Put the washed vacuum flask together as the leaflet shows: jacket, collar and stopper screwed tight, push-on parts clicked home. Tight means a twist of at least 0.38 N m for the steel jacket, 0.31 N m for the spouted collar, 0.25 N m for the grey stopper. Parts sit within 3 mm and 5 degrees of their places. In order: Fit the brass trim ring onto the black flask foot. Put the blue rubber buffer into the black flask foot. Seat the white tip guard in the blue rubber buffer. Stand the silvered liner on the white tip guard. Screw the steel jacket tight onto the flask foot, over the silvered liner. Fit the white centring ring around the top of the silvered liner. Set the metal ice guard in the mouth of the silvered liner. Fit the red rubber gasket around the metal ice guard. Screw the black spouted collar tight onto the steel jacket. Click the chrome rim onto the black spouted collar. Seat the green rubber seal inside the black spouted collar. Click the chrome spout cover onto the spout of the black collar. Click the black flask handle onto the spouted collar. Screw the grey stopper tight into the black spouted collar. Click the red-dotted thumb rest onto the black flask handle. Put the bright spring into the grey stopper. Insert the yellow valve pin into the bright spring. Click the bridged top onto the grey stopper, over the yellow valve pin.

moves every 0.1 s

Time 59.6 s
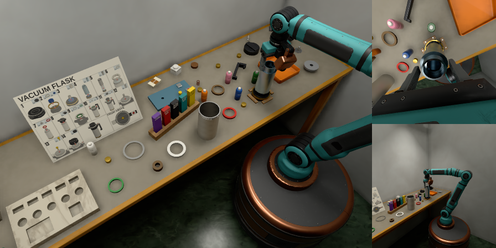C553 R596708485500600500595500532072

R496480496
R491473492
R480471483
R470475475
R460486466
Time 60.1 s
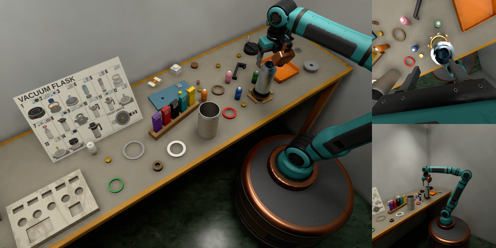C553 R588697479500600500595500532072

R454496461500499500533
R449503458
R448506457
R448507456499500501500
R448507456
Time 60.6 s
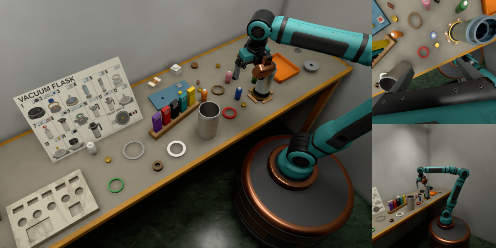C553 R566699461501600501595499533105

R448507456
R448506456
R448506456
R448506456
R449507457
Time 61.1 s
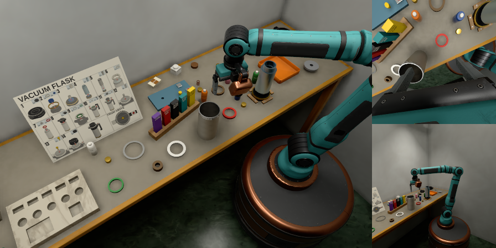C553 R543702442501600501595499532105

R452507458
R458508464
R467509471
R479509482
R489507490
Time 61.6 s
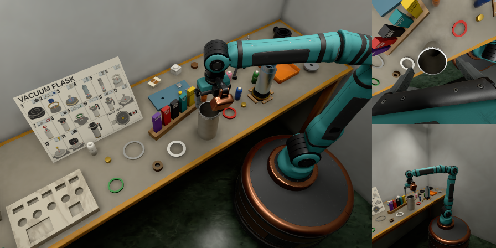C553 R527706429500600500595500533105

hold
R500501498
hold
hold
R501499500
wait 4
R502498500
hold
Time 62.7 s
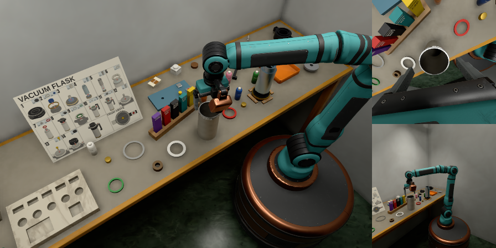C553 R527707428500600500595500533105

hold
R502499499
hold
hold
R501504499
R501511498
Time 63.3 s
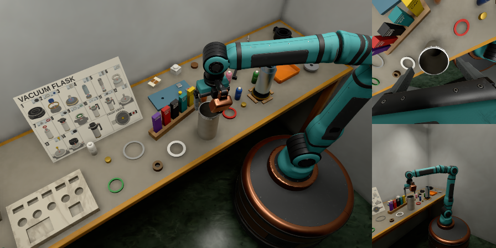C553 R527707428500600500595500533105

R502518497
R502521497
R502522498
R501522499
R501519500
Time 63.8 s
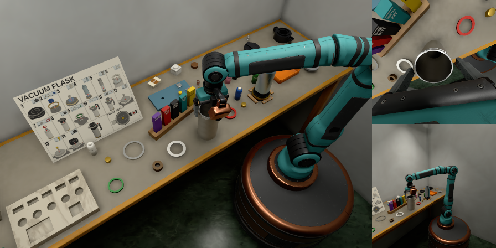C553 R527717427500600500595500533105

R501516500
R501509500
hold
hold
R501499499500500500460
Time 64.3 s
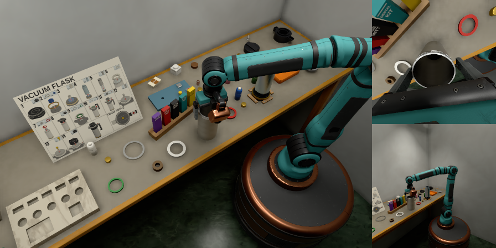C553 R527721427500600500595500533105

R501499499500500500460
R501499499500500500460
R502499500500500500490
R502499500500500500490
R501499500500500500490
hold
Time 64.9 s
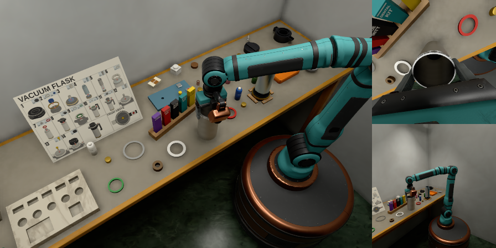C553 R527721427500600500595500533087

hold
hold
hold
R502495499
R502490500
R504479502
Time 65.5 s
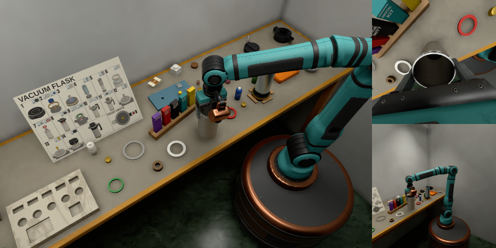C553 R527719427500600500595500533087

R507469505
R514459510
R521453516
R528451521
R532451525
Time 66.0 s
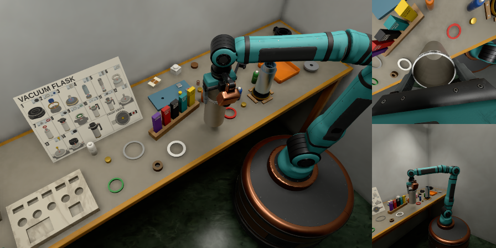C553 R533703433500600499595500533087

R535453527
R536454529
R536455530
R537455530
R538458531
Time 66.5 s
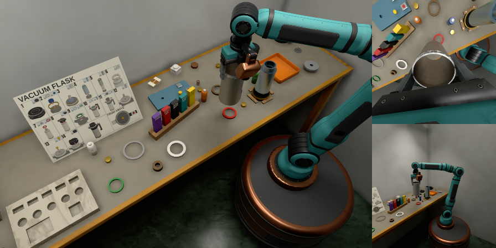C553 R550681447500600499594500533087

R541461532
R542466534
R544470535
R546476537
R547481539
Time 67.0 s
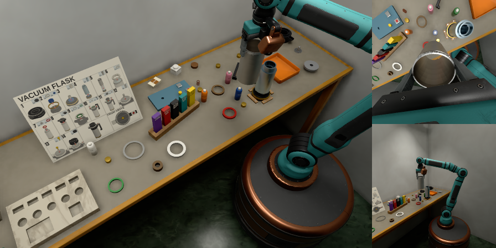C553 R569668462500600499594501533087

R549487540
R549492540
R549496539
R547499538
R539503532
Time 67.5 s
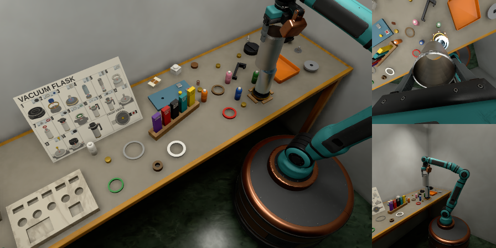C553 R590665480499600499594501533087

R530507525
R518509515
R509509507
R503506502
R501503500500500499500
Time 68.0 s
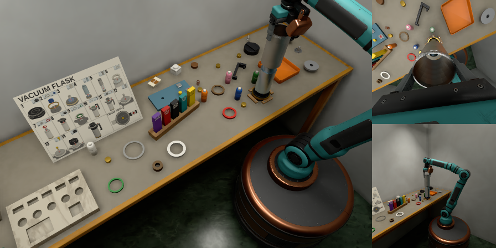C553 R597669485500600500595500533087

hold
R500499499
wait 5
R500499499
hold
hold
R500504498
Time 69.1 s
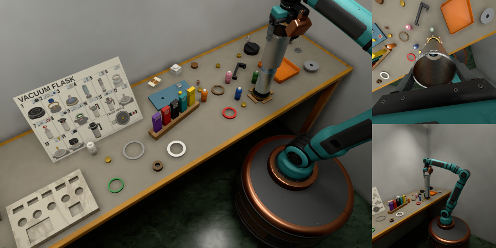C553 R596669485501600500595499533087

R500511498
R500520498
R501526498
R501533498
R500538499
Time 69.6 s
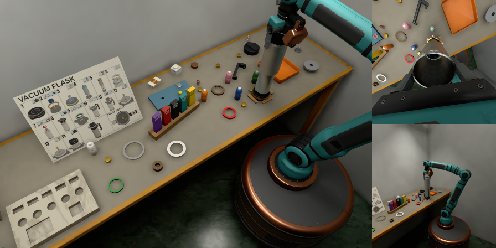C553 R596680485501600500595499533087

R500542499
R500543499
R500542499
R500541499
R500540500
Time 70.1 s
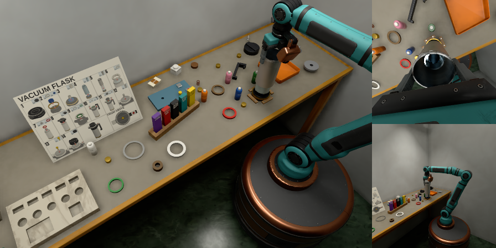C553 R596700485501600500595499533087

R501537499
R501529499
R500521499
R500515500
R500512500
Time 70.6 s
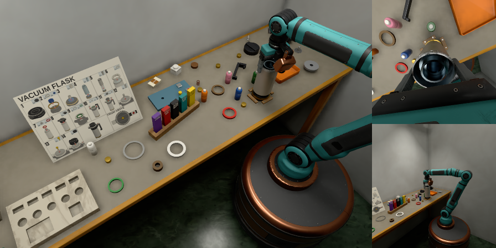C553 R596711485501600500595499533087

R500511499
R500509499
R500505499
hold
hold
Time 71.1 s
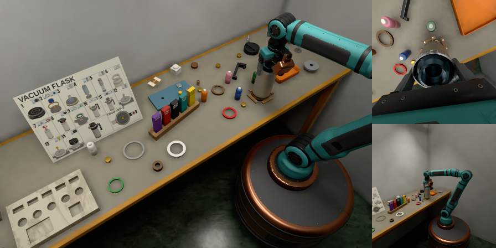C553 R596715485501600500595499533087

R500500499500523500500
R500500499500547500500
R500500500500564500500
R500500500500567500500
R500500500500567500500
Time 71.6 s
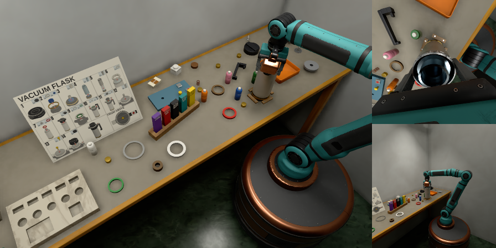C553 R596715485500600499591500459087

R500500500500567500500
R500500500500567500500
R500500500500568500500
R500500500500568500500
R500500499500568500500
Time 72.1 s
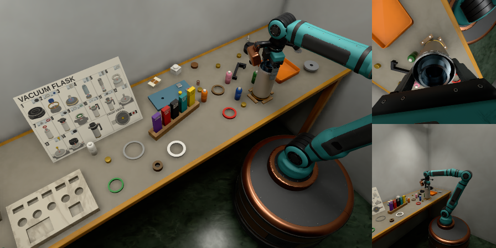C553 R596715485500600499510499400087

R500500499500567500500
R500500499500567500500
R500500500500568500500
R500500500500568500500
R500500500500568500500
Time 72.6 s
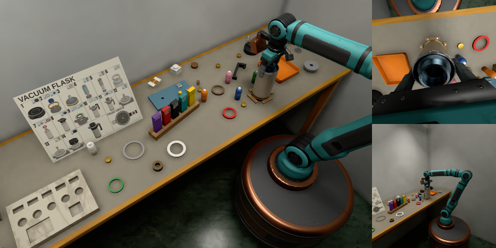C553 R596715485500600500419500442087

R500500499500567500500
R500500499500566501500
R500500499500565501500
R500500499500565501500
R500500499500564500500
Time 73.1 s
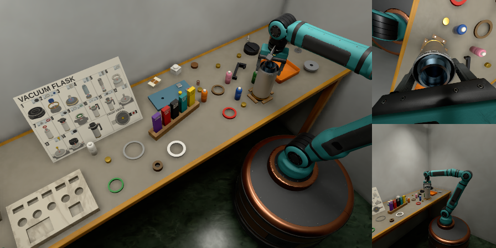C553 R596715485500600501408500539087

R500500499500564501500
R500500499500564501500
R500500499500565501500
R499500499500565500500
R499500499500564500500
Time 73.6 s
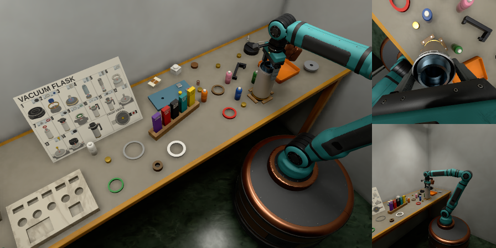C553 R597715485501600500483500599087

R499500499500564500500
R500500500501558501500
R500500500501549501500
R500500500501533500500
R499500500501518500500
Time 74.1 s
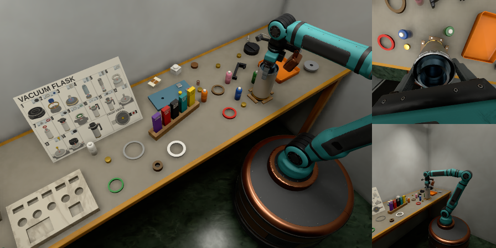C553 R596716485501600500555500584087

hold
R500500500
hold
hold
R500499500500500500500
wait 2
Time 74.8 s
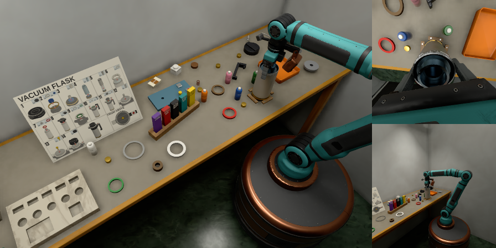C553 R596715485501600499557500582087

R500499499
R500499499500500500513
hold
hold
hold
R500500500501492500500
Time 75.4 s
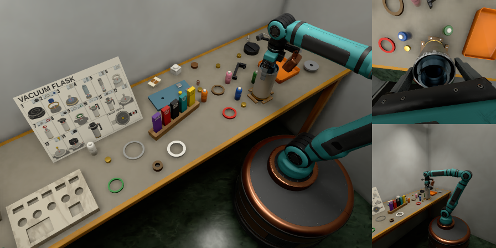C553 R596715485501600499557500582100

R500500500501471500500
R500499500501451500500
R501499500500438500500
R501499500500434500500
R500499500500433500500
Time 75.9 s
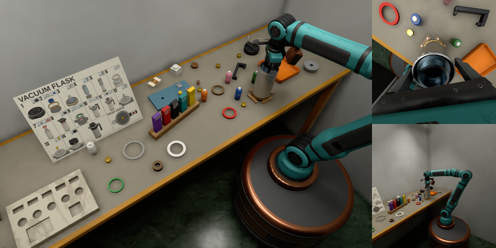C553 R596716485501600500491500600100

R500499500500433500500
R500499499500433500500
R500500499500433500500
R500499499500433501500
R500499500500432501500
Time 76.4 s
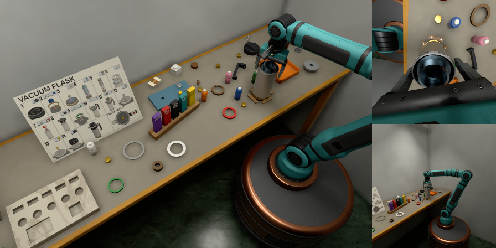C553 R596716485500600500410500543100

R500499500500432500500
R500500500500433500500
R500500499500433500500
R500499499500433501500
R500499499500433501500
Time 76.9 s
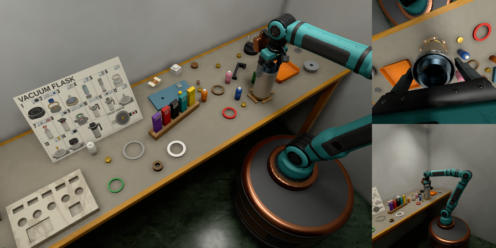C553 R596716485500600500418500443100

R500499499500433500500
R500499499500433500500
R500499499500436500500
R500499499500446500500
R500499499500461500500
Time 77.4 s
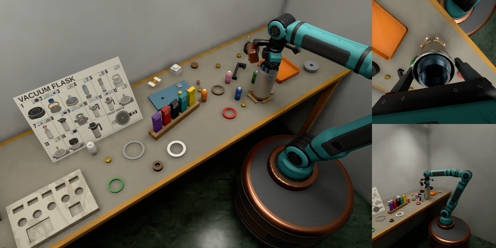C553 R596715485500600500502500400100

R500499499500478500500
R500499500499491500460
R501500500499498500460
R501500500500500500460
R501500499500501500490
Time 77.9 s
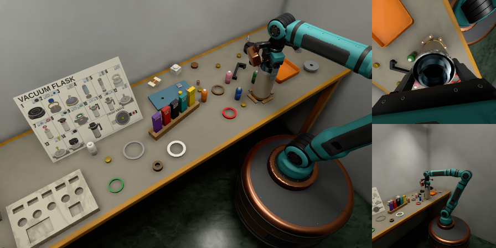C553 R596715485500600499522499402087

R500500499500507500490
R500500500500527500490
R500500500500548500500
R500500500500561500500
R501500500500565500500
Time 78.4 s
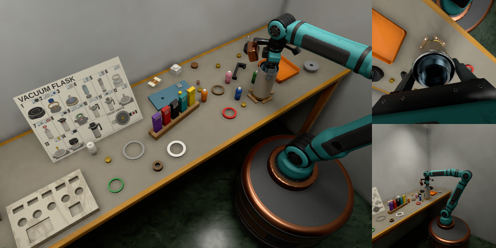C553 R596715485500600500475500403087

R501500499500565500500
R501500499500566500500
R500500499500565500500
R500500499500565500500
R500500499500565500500
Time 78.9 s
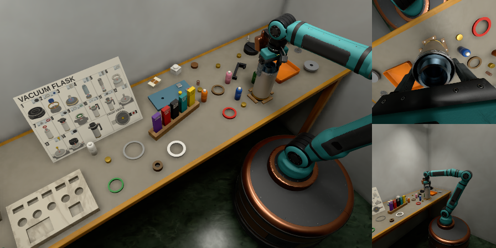C553 R596716485500600500405500470087

R500500499500566500500
R500500499500566500500
R500500499500565500500
R500501499500565500500
R500501499500565500500
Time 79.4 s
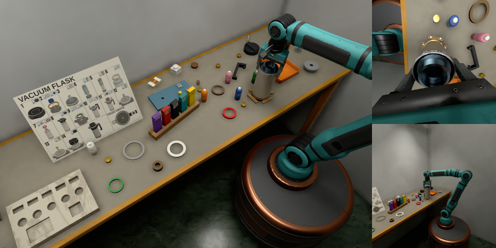C553 R596716485500600500424500565087

R499501499500566500500
R499501499500562500500
R499501499500553500500
R499501499500542500500
R499501499500532500500
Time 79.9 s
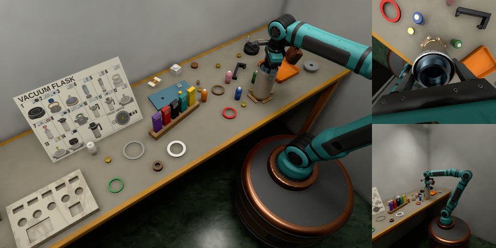C553 R596716485501600500502500600087

R499500500500524500500
R499500500500517500500
R500500500500512500500
R500500500500508501500
hold
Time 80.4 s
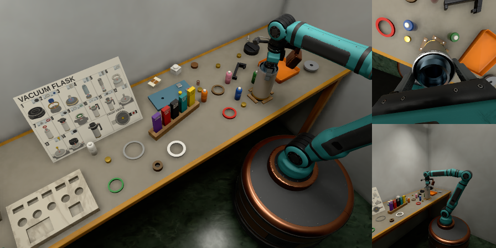C553 R596716485501600500527500596087

R499500500500502500500
hold
hold
R499500499500506500500
R500500499500510500500
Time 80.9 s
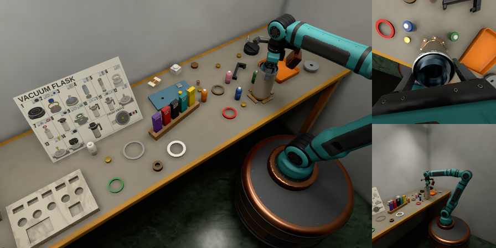C553 R596716485501600500530500595087

R500500499500510500500
hold
hold
hold
R500500500500502500513
hold
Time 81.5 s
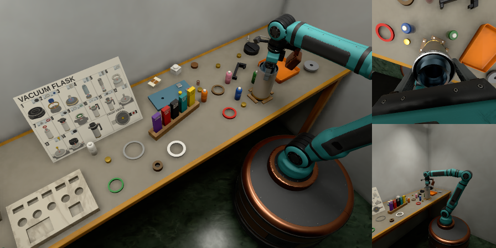C553 R596716485501600500535500594088

hold
hold
R500499499
hold
hold
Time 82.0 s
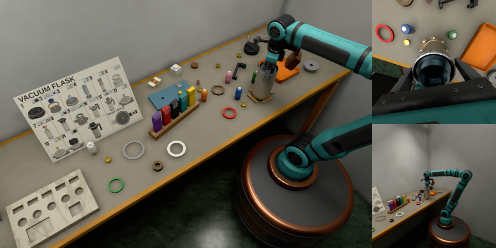C553 R596716485501600500537500593100

R500495499
R500490499
R500478500
R499468499
R494459495500499500500
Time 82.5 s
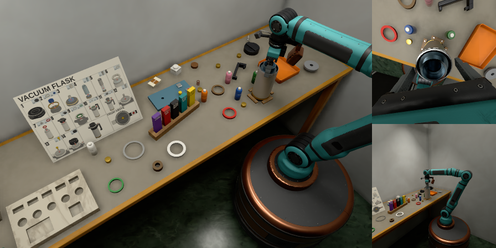C553 R596708485501600500537500593100

R487459489500497500500
R476469480500493500500
R466482472500490500500
R457496465500488501500
R452505461499487501496
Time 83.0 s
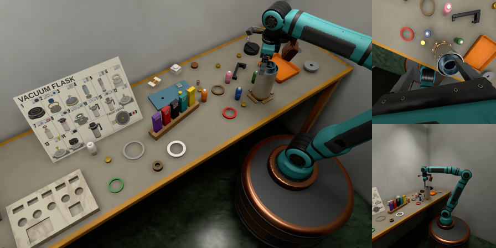C553 R583698474501600501525499597099

R449510459499486501500
R448512459499486500500
R448513459499486501500
R449513459499486501500
R449515458499485501500
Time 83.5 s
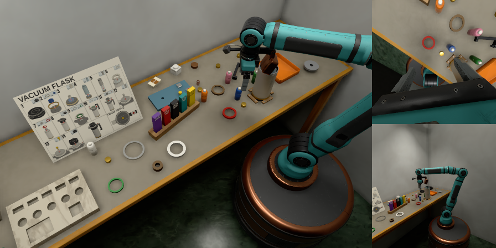C553 R560704457501600501504499600096

R449516458499485501500
R449518459499486501500
R450520460499486501500
R451522460499487501500
R452523460499487501500
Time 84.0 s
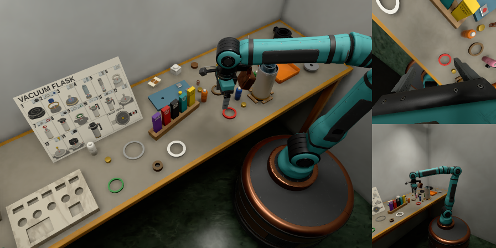C553 R538712439501600501483499598096

R452525461499487501500
R453526461499487500500
R453528461499487500500
R453528462499487501500
R453529462499487501500
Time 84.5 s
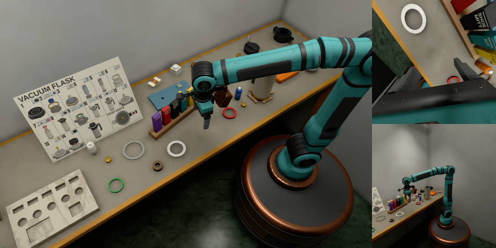C553 R516724422501600500463500593096

R454529463500487501500
R455528463500487501500
R457527464499488501500
R463526469499489501500
R470523476499492501500
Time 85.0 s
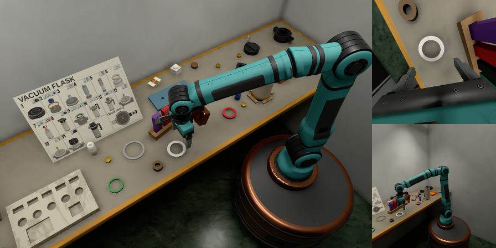C553 R497737407500600500447500585096

R482518485500495501500
R491512492500497500500
hold
R500502499
hold
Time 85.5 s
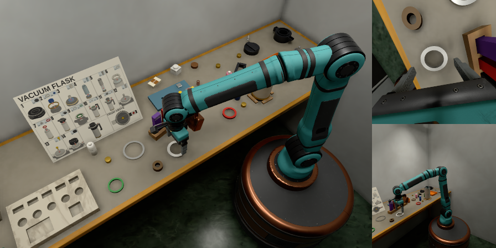C553 R493741404501600500444500583096

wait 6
R501498500
hold
hold
R501504500
R501510500
R501518500
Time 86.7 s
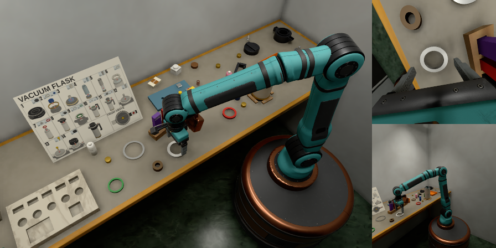C553 R493743404501600500444500583096

R500522499
R501521499
R501517499
R501509500500500501500
hold
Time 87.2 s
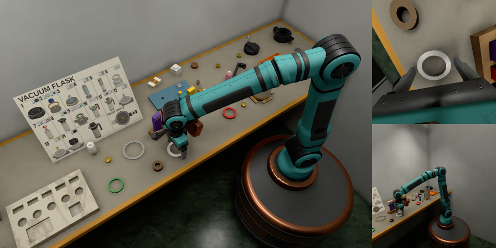C553 R493751404500600500444500583096

hold
hold
R501499499500500500478
hold
hold
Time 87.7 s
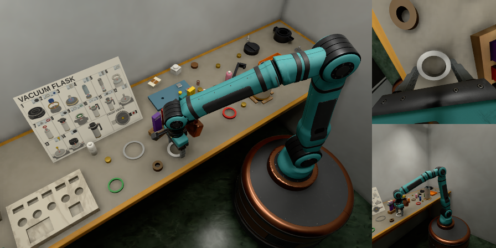C553 R493751404500600500444500583078

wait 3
R502495500
R503490502
R509481506
R517473512
R528466521
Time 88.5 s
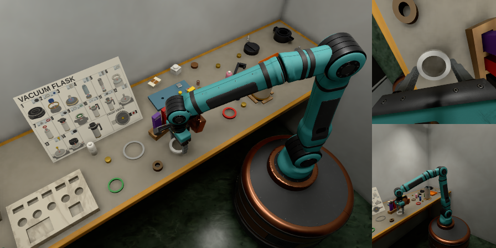C553 R497745407500600500444500583078

R536462527
R541460531
R543458533
R544458533
R544458534
